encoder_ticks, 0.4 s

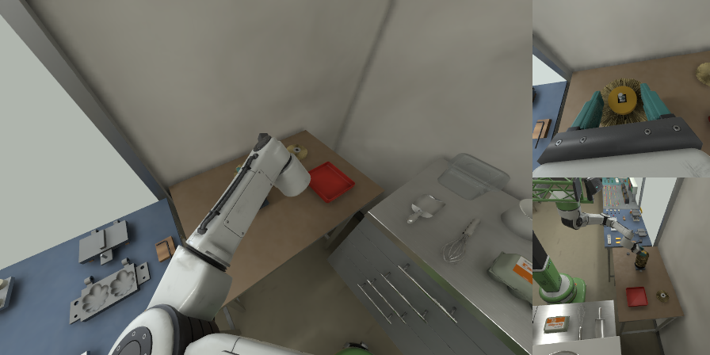R joints -58 65 95 117 -15 -72 112, 888 -10 216, 82 6 -57, 7 -100 0, 66. Torso joints 582. Base. Head -31 50. Camera 508 155 649, 55 -33 -77, -52 -86 0
1383,2785,3134,3381,1875,1226,3325,66,582,0,0,2048,1695,2616

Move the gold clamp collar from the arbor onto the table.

1385,2784,3134,3376,1876,1230,3325,26,582,0,0,2048,1695,2616
